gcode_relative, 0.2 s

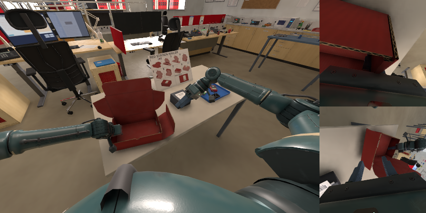R 481 -241 170, 1 69 -72, -44 65 62, 52. L 503 127 23, 47 -3 -88, 3 100 -1, 9. Base. Head -16 43. Camera 109 -23 549, 70 -20 -68, -27 -96 0

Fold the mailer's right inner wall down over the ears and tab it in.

T1 G91 G1 X-0.2 Y-8.4 Z-14.3 A4.0 B4.8 C-4.8 S52.2
T2 G91 G1 X0.0 Y0.0 Z0.0 A0.0 B0.0 C0.0 S0.0
